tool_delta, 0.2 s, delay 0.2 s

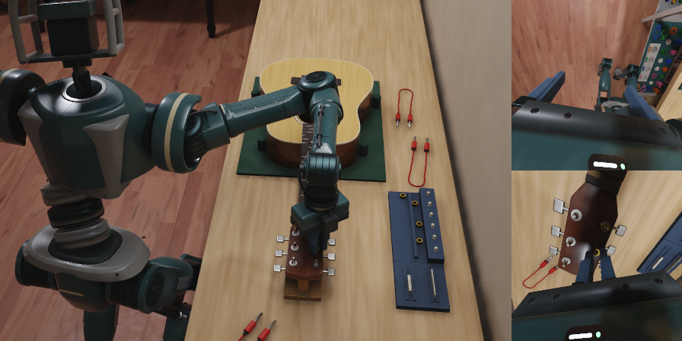R 107 1007 943, 0 100 0, 89 0 46, 13. L -590 775 1560, 0 100 0, 96 0 -28, 110. Base. Camera 1119, -2 65 76, 100 2 0

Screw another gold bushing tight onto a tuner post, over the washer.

R500500500500500500515 B500500500
